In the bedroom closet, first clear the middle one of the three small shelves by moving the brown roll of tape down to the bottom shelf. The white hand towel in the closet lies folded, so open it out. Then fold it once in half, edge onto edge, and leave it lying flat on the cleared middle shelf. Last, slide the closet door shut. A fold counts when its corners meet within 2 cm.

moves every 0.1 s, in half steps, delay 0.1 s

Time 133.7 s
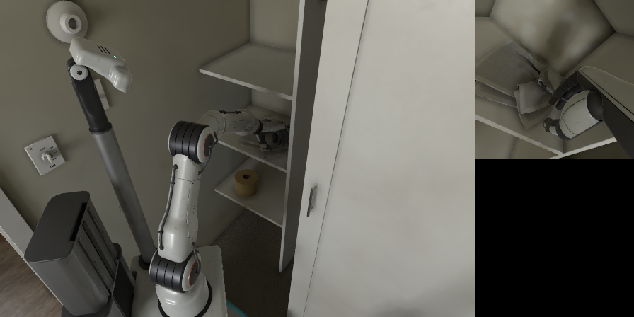C540 R532715538524596512564475573034t521539677i530594678m506594678r482595673l461598655e467620414

hold
R500504498500504502500t500504500i500497500m500496500r500496500l500496500
R500514504498516506500i500499500m500499500
R497526510495526512500t500501500r500499500l500499500
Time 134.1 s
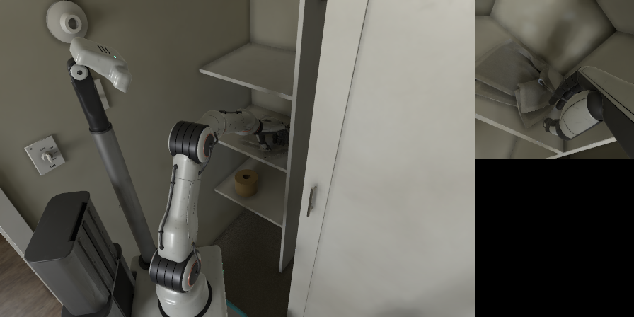C540 R533716538523597511565476572033t521540677i530593678m506593678r482594673l461597655e467620414

R495532514495530514500t500501500i500499500m500499500r500499500l501499500
R495530512495530512500t501507498i500496499m500497499
R497530510495528512500t500501500i500498500m500498500
R498530508495522510500t500504499i500498500m500499500l500499500
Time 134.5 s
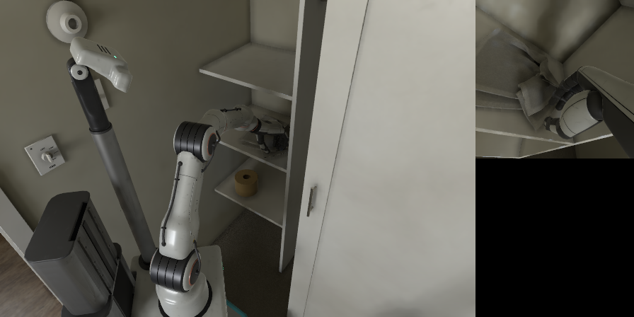C540 R532722540516599504581485557026t521544676i530591678m506591678r482591673l461594655e468626423

R498528504498512506500t499496501i500502501m500501501
R498520500i500500501m500500501
R500510498t500497501
R500506496500500498500i500499500m500499500
